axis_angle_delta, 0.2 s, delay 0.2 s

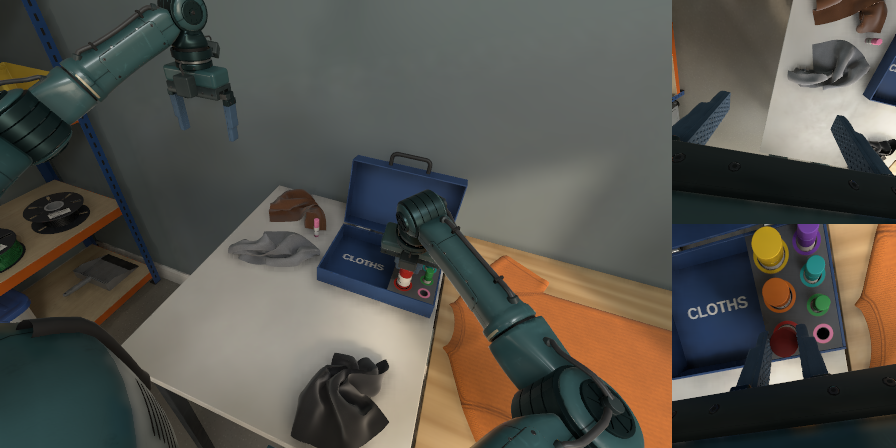R 584 -233 103, 37 -1 -93, -1 -100 1, 27. L 595 229 309, 0 0 -100, 0 -100 0, 110. Base. Camera 78 -235 605, 73 24 -64, 35 -93 5

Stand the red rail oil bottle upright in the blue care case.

right position: 0.0 0.0 -1.0; gripper: 2.3
left position: 0.0 0.0 0.0
base: 0.0 0.0 0.0
